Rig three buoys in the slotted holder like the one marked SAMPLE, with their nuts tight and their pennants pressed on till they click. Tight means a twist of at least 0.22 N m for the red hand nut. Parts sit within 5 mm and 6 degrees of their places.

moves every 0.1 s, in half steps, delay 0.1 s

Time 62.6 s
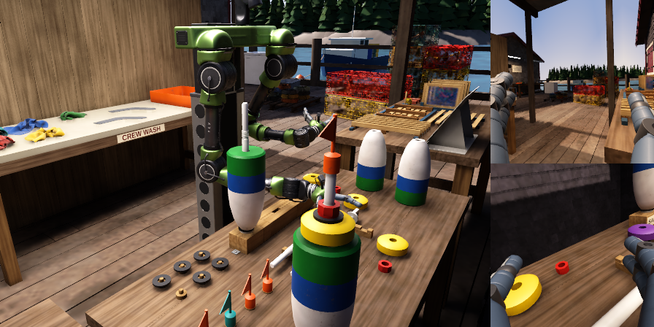C519 R586646538546508412411509455117t500432646i512566647m488567647e466633614 L595601726521462590598512483126t500575645i512426647m488426647e498616732

R593546496527432534500
R589542498527438536500
R581536498525444538500
R568528501523452538500
R554520502518460531500
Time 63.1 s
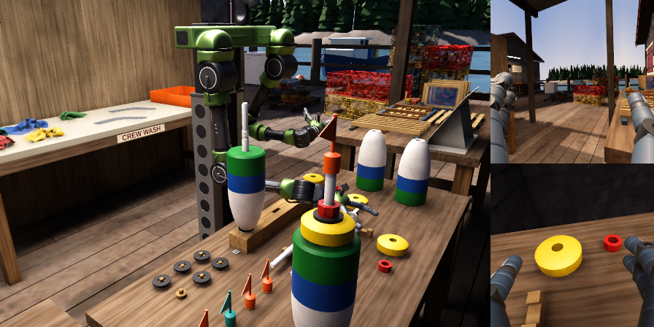C519 R606656539573539445440501420117t500432646i512566647m488567647e484633604 L595601726521462590598512483126t500575645i512426647m488426647e498616732

R537512503513474522500
R519506503508486512500
hold
R500498500
hold
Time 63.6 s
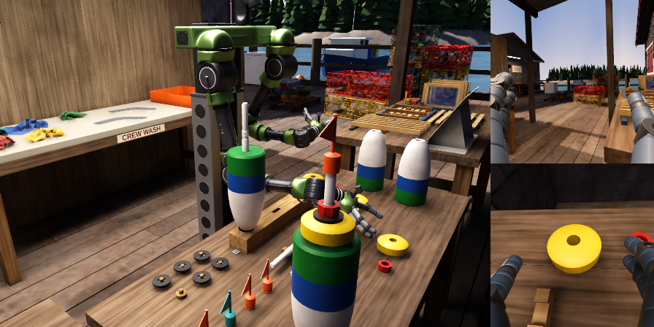C519 R611658539575550457450500414117t500432646i512566647m488567647e491631599 L595601726521462590598512483126t500575645i512426647m488426647e498616732

hold
hold
R511514494
R525530487
R537546479
R542554476t500504500i500497500m500496500
